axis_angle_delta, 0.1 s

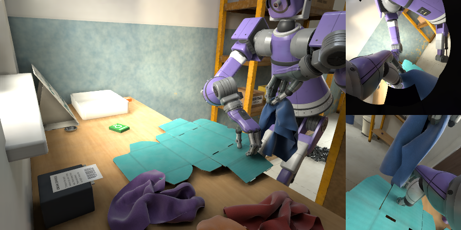R 440 135 801, -1 2 -100, -1 100 2, 37, tips 15 20 124, 21 72 125, 4 72 126, -13 74 122. L 387 181 970, 16 -27 -95, 39 90 -19, 0, tips 1 -43 122, 20 -44 123, 10 -55 129, -13 -47 122. Base. Camera 1036 560 1155, -53 -78 -33, -83 55 2

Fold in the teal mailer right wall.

right position: 0.0 -0.1 -0.4; rotation: -0.96 -0.27 -0.02 0.6; gripper: 3.7; thumb: 0.0 0.0 -0.1; index: 0.0 -0.2 0.0; middle: 0.0 0.0 0.0; ring: 0.0 0.0 0.0
left position: 0.0 0.0 0.2; rotation: -0.57 -0.82 0.04 0.3; thumb: 1.8 -2.9 -1.3; index: -0.2 1.4 -0.8; middle: -0.5 1.7 -1.0; ring: 0.0 0.0 0.0
base: 0.0 0.0 0.0
